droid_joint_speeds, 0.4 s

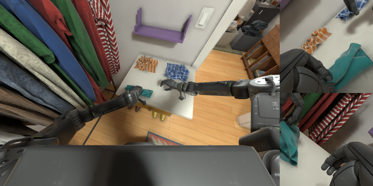R joints 80 48 -131 83 56 27 23, 544 -166 880, 28 38 -88, 52 71 47, 30, tips 13 18 105, 18 61 105, 3 61 105, -10 61 102, -23 63 92. L joints 34 25 -70 104 -1 -64 60, 494 18 865, 21 -7 -98, -93 28 -22, 0, tips 13 -37 103, 17 -48 105, 3 -46 104, -11 -43 102, -23 -45 92. Torso joints 798. Base. Head 0 57. Camera 124 26 1456, 54 -1 -84, 0 -100 2

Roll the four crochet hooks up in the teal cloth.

[0.00, 0.00, 0.00, 0.00, 0.00, 0.00, 0.00, 0.62, 0.000, 0.000, 0.000, 0.000, 0.000, 0.000, 0.000, 0.000, 0.000, 0.000, 0.000, 0.000, 0.000, 0.000, 0.000, -0.04, 0.05, 0.01, 0.04, -0.09, 0.06, 0.02, 1.00, 0.000, 0.000, 0.000, 0.000, 0.000, 0.000, 0.000, 0.000, 0.000, 0.000, 0.000, 0.000, 0.000, 0.000, 0.000, 0.000, 0.000, 0.000, 0.000, 0.00, 0.00]
